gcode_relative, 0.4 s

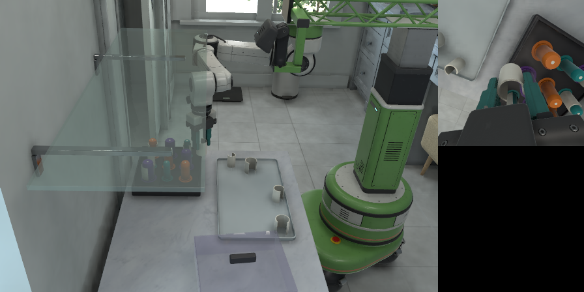R 706 332 155, -1 0 -100, 78 63 -1, 36. Base. Camera 679 1599 929, -2 -85 -53, -100 1 3

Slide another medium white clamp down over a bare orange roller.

G91 G1 X83.6 Y-15.7 Z18.7 A0.0 B0.0 C0.0 S0.5
